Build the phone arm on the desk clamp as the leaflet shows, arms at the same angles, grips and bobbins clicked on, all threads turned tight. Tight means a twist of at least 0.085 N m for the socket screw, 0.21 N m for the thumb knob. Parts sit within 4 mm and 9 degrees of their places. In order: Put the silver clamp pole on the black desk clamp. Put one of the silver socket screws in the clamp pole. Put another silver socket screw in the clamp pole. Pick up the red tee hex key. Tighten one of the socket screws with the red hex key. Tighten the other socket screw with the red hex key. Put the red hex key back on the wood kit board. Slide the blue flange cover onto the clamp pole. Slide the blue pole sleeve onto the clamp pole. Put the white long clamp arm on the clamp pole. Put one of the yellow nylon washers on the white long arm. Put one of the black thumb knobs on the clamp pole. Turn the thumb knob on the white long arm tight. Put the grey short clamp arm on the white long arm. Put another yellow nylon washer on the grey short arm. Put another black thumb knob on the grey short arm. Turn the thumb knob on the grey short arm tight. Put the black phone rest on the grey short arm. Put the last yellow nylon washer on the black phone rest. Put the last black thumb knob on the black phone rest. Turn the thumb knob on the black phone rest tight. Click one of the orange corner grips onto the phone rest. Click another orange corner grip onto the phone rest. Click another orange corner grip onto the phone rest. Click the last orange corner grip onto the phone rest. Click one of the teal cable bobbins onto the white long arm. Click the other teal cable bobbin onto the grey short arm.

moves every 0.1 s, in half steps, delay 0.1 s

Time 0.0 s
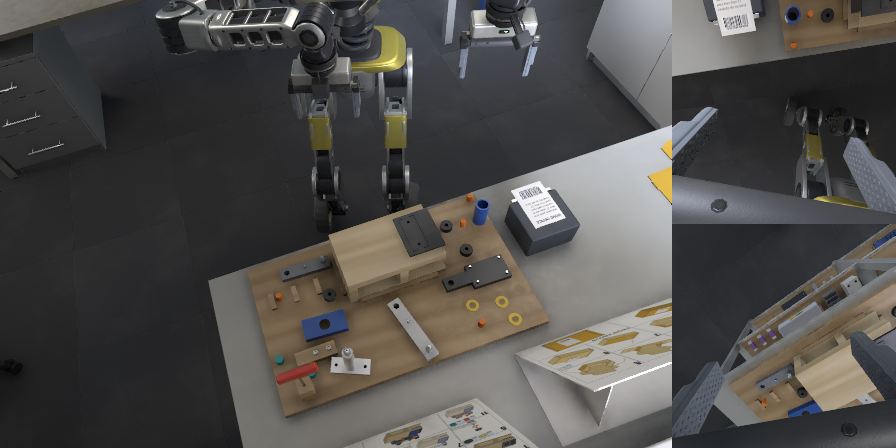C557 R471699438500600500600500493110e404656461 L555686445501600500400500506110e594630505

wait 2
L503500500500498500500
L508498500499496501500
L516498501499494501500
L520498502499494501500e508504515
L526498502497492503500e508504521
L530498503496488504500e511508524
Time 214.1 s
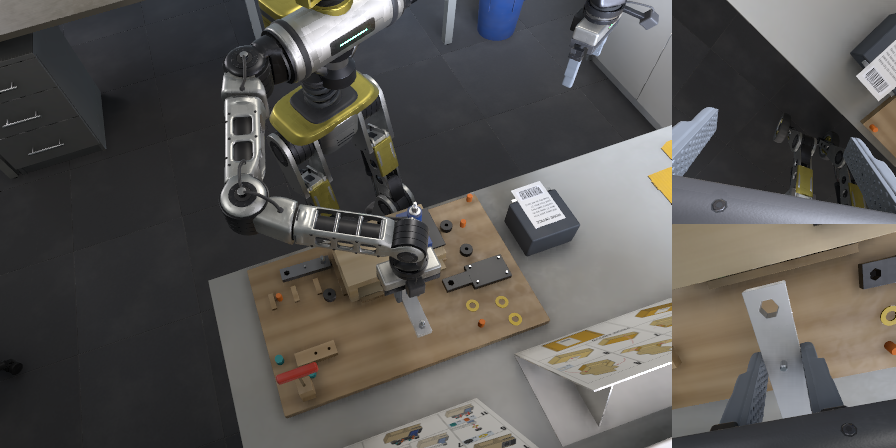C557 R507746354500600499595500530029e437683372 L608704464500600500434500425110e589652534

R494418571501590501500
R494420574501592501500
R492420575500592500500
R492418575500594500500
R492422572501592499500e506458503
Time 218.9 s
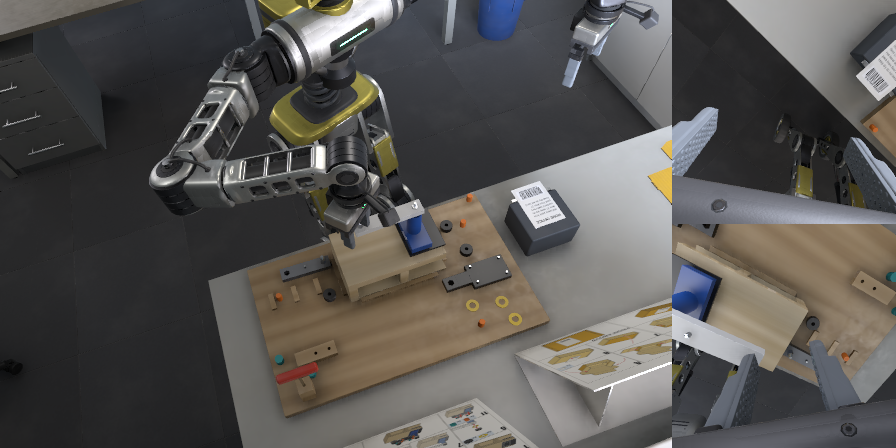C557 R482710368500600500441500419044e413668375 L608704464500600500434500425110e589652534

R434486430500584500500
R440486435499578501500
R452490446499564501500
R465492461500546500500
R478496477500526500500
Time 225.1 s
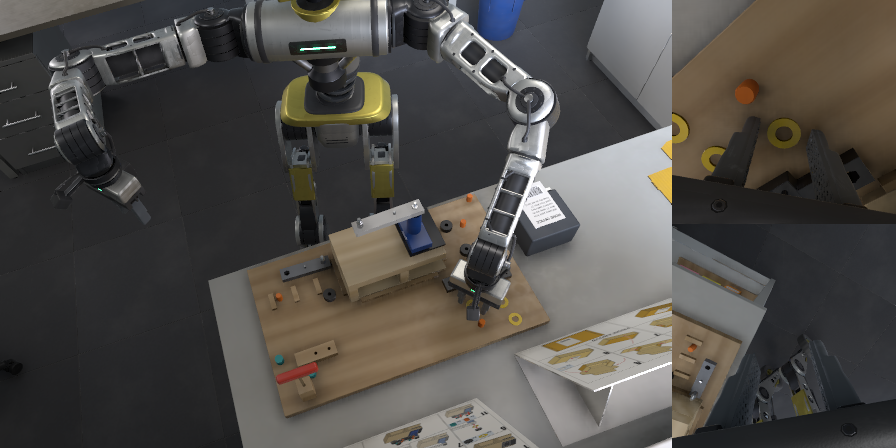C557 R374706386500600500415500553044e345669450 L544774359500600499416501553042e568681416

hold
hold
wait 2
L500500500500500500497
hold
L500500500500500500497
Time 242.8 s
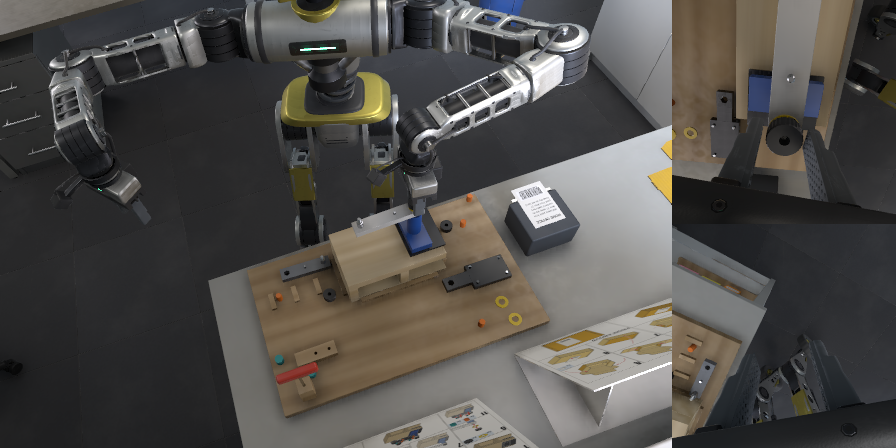C557 R374706386500600500415500553044e345669450 L514723394501600500481501598036e578661427

L500500500500388500500
L500500500500388500500
L500500500500388500500e499490501
L500500500500386500500
L499498501500386500500
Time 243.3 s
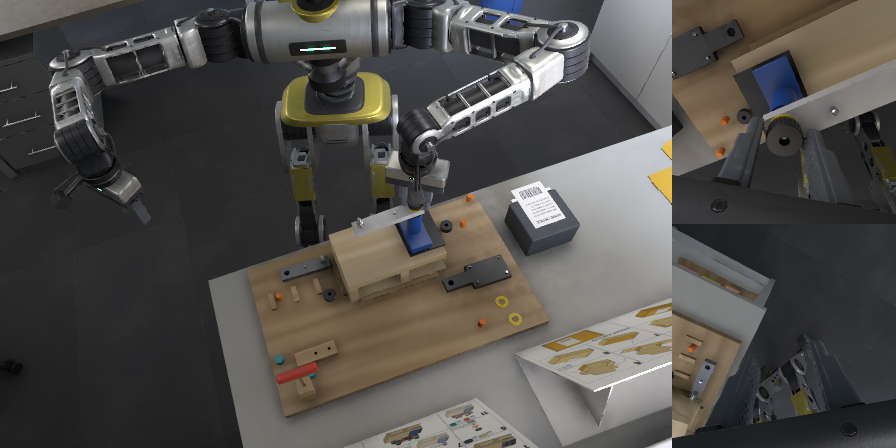C557 R374706386500600500415500553044e345669450 L514723394500600500402500522036e578659427

L500500500500388503500e500492503
L500500500499388501500
L500500500500388500500
L500500500501388501500e496490502
L500500500501388501500
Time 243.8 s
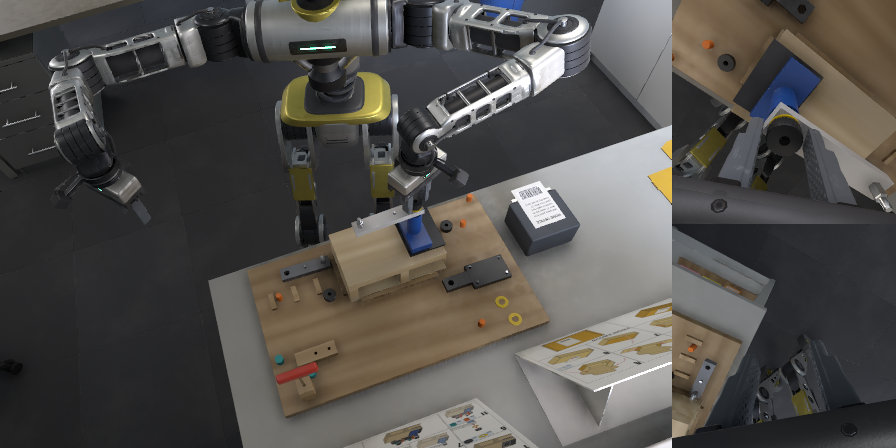C557 R374706386500600500415500553044e345669450 L514723395500600500433500426036e577657427

L500498500500388500500
L500498500500394500492
L500500500500428500500
L500502500500472500492
L500502500500534500500e500498500
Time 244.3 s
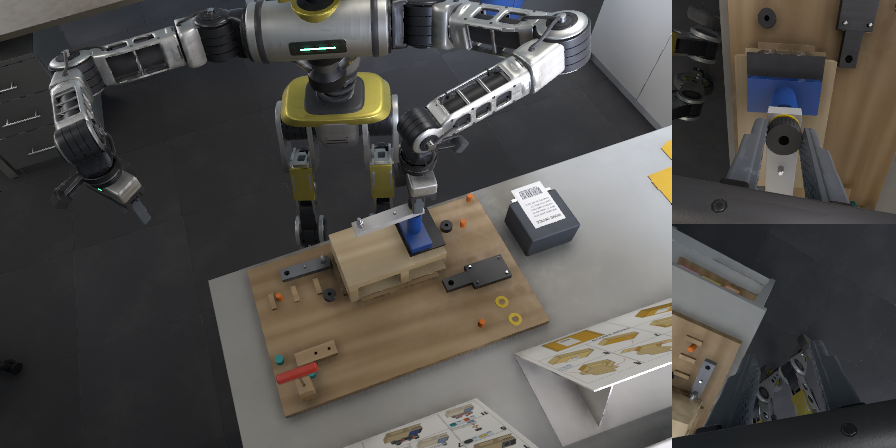C557 R374706386500600500415500553044e345669450 L514723394500600500515500401029e577655428

L500502500500584500500
L500502500500608500492
L500502500500612500500e501508499
L500502500500612500500
L500502500500610500500
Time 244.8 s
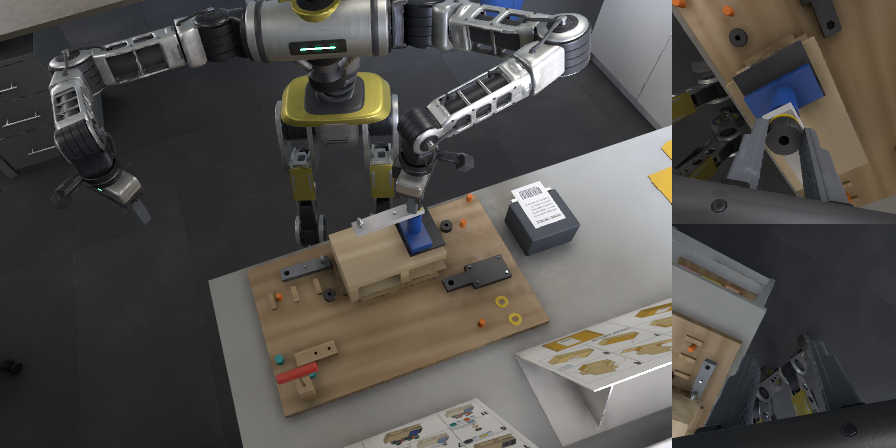C557 R374706386500600500415500553044e345669450 L514723394500600500452500412029e577656427

L500502500500610500500e501508499
L500502500500612500500
L500502500500612500500
L500502500499610501500e504508501
L500502500499610501500
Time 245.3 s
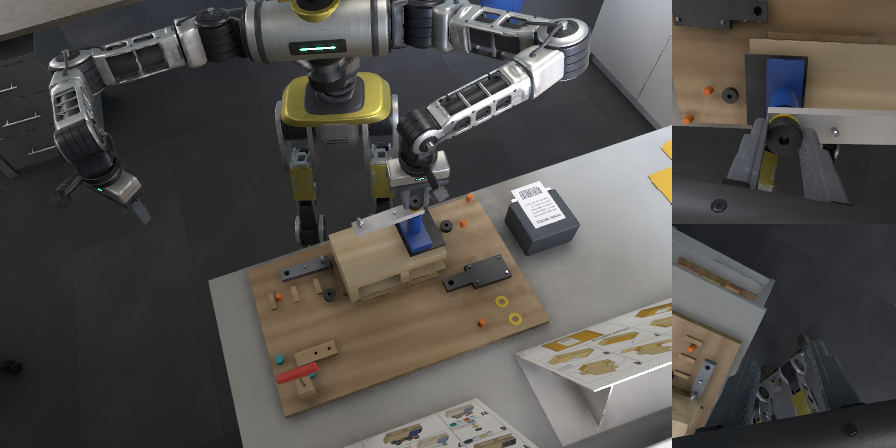C557 R374706386500600500415500553044e345669450 L514723394500600501400500497028e578659427

L500502500500610500500
L500502500500612500500e499502499
L500502500500612500500
L500502500500610500500
L500502500500610500500
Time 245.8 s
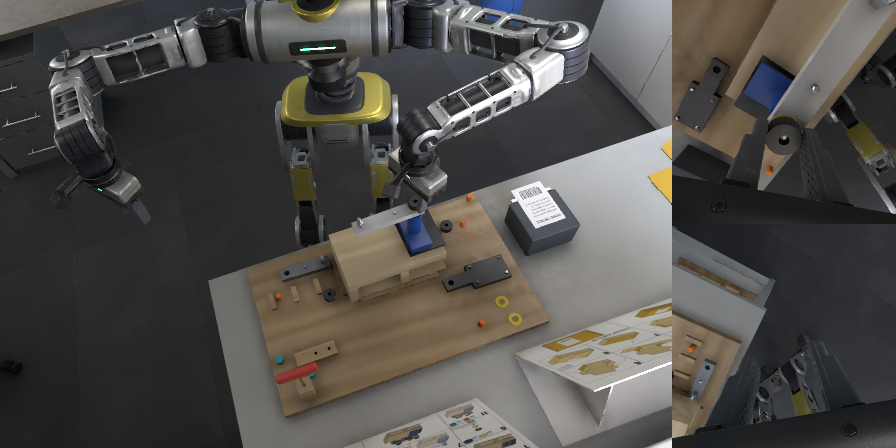C557 R374706386500600500415500553044e345669450 L514723394500600501446500584028e578660427

L500502500500612500500e503504500
L500502500500612500500
L500502500499610501500
L500502500499610501500e501504501
L500502500499610499500
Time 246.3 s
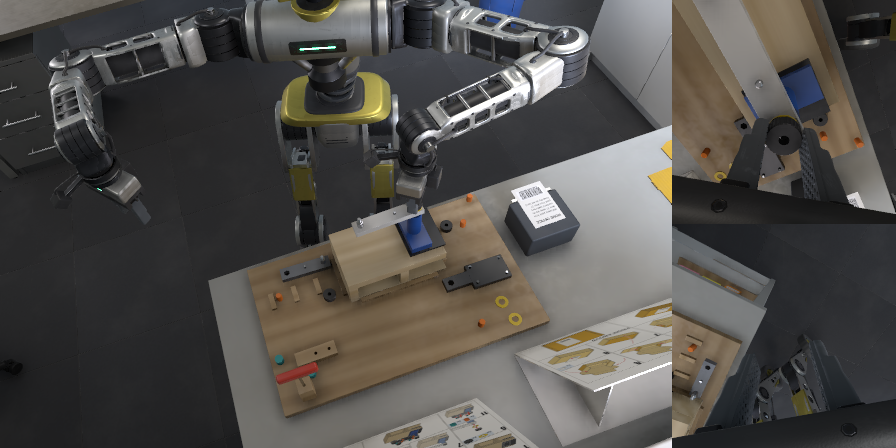C557 R374706386500600500415500553044e345669450 L514723394500600501545499589028e578662426

L500502500499612499500
L500502500500612500500
L500502500500610500500e500502500
L500502500500610500500
L500502500500612500500
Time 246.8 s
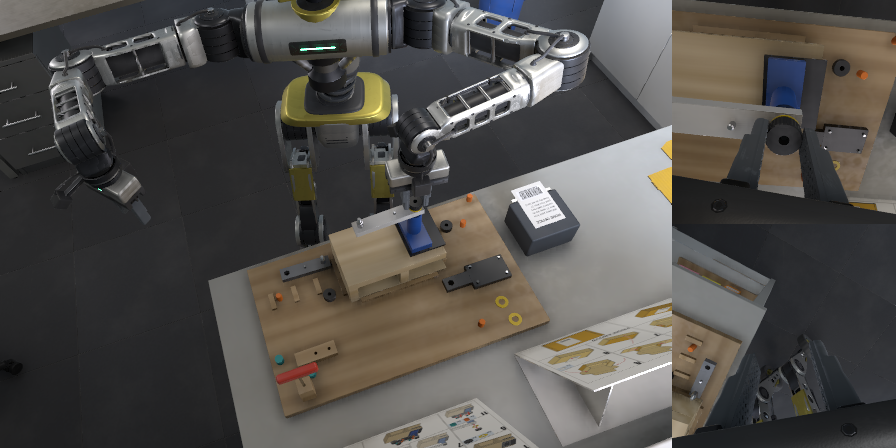C557 R374706386500600500415500553044e345669450 L514723394501600500600499508028e578664426

L500502500500612500500
L500502500500604500510e500502500
L500502500500570500508
L500502500500534500500
hold
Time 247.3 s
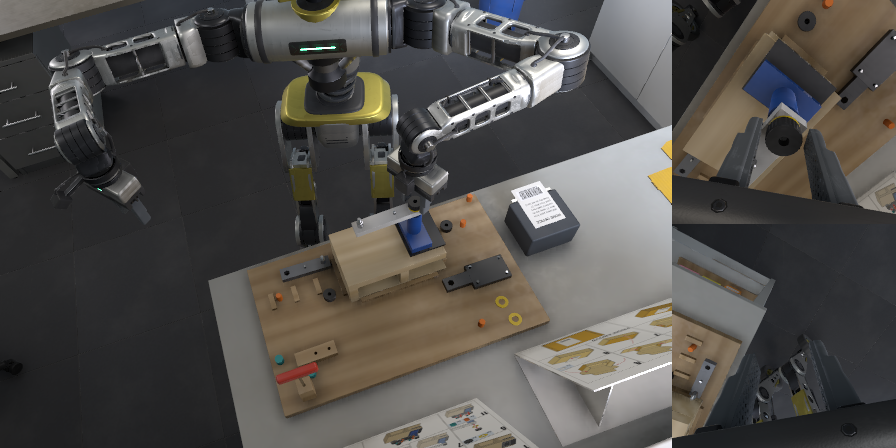C557 R374706386500600500415500553044e345669450 L514723395500600500567500426036e578665426

L500498500500502500500
hold
hold
hold
hold
R517502500503504497500 L500502500499454501500
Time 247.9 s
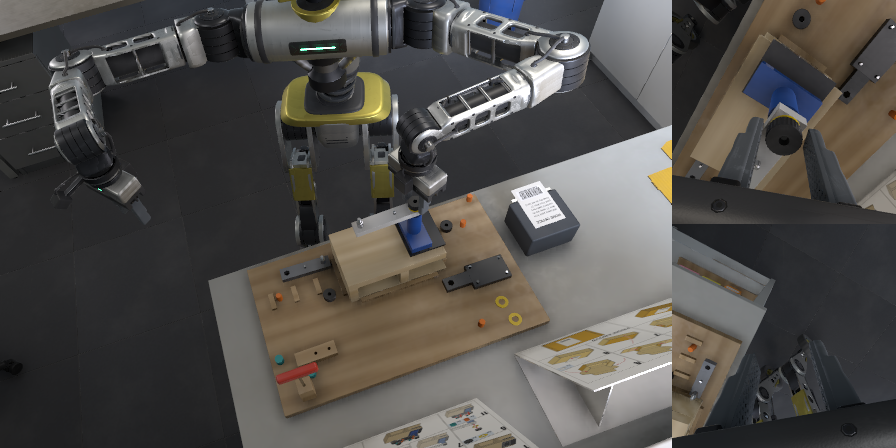C557 R374706386500600500415500553044e345669450 L514723394500600500563500422036e579665426

R537502499505506494500 L500502500499408501500
R562504498508512488500 L500500500500390500500e501492501
R583506499512516484500 L500500500500390500500
R599508497515518481500 L499500499500390500500
R607506497515520481500 L500500500501390501500e497490500
